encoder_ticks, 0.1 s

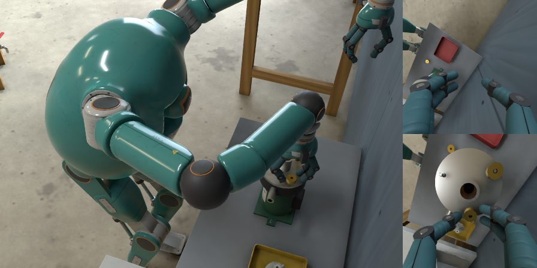R joints 119 58 -79 100 102 -90 39, 503 -111 192, 1 -1 -100, 87 49 0, 31, tips 0 -23 145, 12 25 147, -12 26 146. L joints 142 53 -97 54 -62 104 61, 599 201 374, 0 0 -100, 87 50 0, 41, tips 0 30 145, 12 -29 146, -12 -29 146. Torso joints 404. Base. Camera 521 -858 1098, -22 65 -73, 94 34 1
3397,2705,1153,3184,3211,1027,2487,31,0,-23,145,12,25,147,-12,26,146,3664,2651,945,2666,1341,3233,2739,41,0,30,145,12,-29,146,-12,-29,146,404,0,0,2048

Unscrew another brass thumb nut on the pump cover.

3399,2703,1154,3184,3212,1026,2491,31,0,-24,146,12,23,147,-12,24,147,3664,2651,945,2666,1341,3233,2739,42,0,30,145,12,-29,146,-12,-29,146,404,0,0,2048
